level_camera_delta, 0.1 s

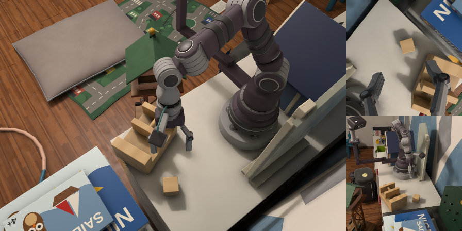R -2 540 229, 3 96 -28, -100 1 -7, 62. Camera 1520, 0 87 49, 100 -1 0

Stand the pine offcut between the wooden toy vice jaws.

R493559494478495499500
